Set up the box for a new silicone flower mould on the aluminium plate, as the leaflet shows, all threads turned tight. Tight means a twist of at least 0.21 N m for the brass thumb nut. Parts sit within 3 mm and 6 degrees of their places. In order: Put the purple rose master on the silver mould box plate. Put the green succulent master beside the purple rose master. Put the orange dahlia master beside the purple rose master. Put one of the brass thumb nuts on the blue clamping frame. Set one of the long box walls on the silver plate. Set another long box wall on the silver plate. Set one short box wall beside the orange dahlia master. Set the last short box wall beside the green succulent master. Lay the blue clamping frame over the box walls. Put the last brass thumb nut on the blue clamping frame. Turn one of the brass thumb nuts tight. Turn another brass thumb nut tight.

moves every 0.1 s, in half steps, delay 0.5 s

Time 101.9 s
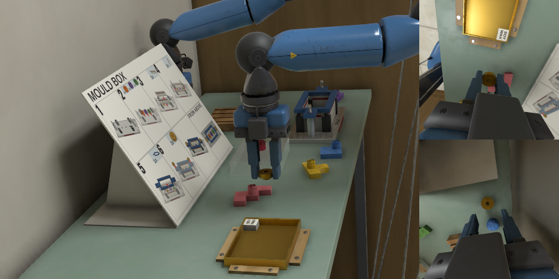C519 R464635667500600500404500527048e539551659 L514627550500600500404500527029e593562550

L500498500500500500497
L500498500500500500497
R501498501500500500460 L501500501500500500497
R500498500500500500460 L501500501500500500497
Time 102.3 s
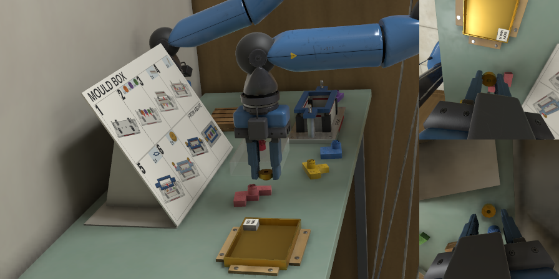C519 R463641664500600500404500527048e536549658 L513628550500600500404500527029e593562550

R500498500500500500460 L501500499500500500497
L501498499500500500497
R500500500500500500463 L500498500500500500497
L500500500500500500497
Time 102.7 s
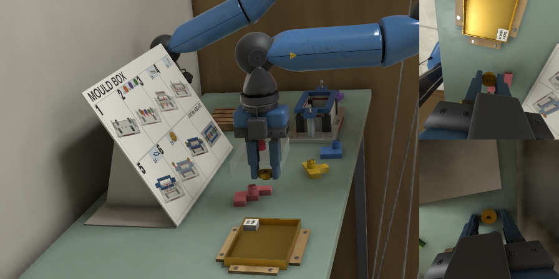C519 R463644664500600500404500527048e533547658 L513627550500600500404500527029e593562550

L500500500500500500497
L500498500500500500497
L500498500500500500497
L500500500500500500497
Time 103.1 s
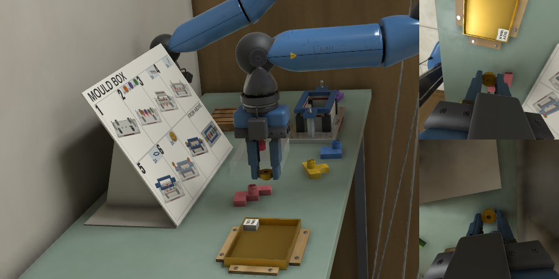C519 R463644664500600500404500527030e533547658 L513627550500600500404500527029e593562550

L500500500500500500497
L500500500500500500497
L500498500500500500497
L500498500500500500497
L500500500500500500497
L500500500500500500497
R500498500 L500496500500500500490
R501486501 L501484501500500500490
R504470502 L501474501500500500490
R524458505500496500500 L500480500
R548450510500488500500
